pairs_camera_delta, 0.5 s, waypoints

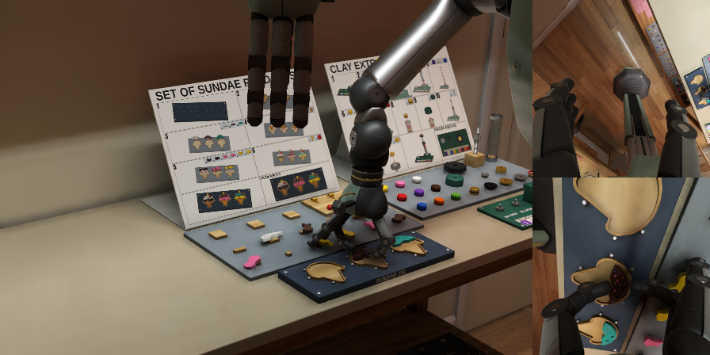R 179 149 1713, -6 95 31, -80 -23 55, 23, tips 0 -23 128, 23 94 136, 0 18 129, -23 96 134. L 15 -93 965, -3 93 36, 4 -35 93, 126, tips 0 76 145, 23 -74 147, 0 -74 147, -23 -74 147. Base. Camera 765, 4 -93 -36

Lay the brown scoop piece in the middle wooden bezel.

R: position x=+0 y=+0 z=+1 rotation rx=+0.2 ry=+0.0 rz=+0.0 grip=+7 thumb thumb_x=+0 thumb_y=-2 thumb_z=+1 index index_x=+0 index_y=+8 index_z=-7 middle middle_x=+0 middle_y=+5 middle_z=+1 ring ring_x=+0 ring_y=+6 ring_z=-4 | L: position x=+0 y=+0 z=+0 rotation rx=+0.0 ry=-0.1 rz=+0.1 | base forward=+0 left=+0 turn_left=+0.0
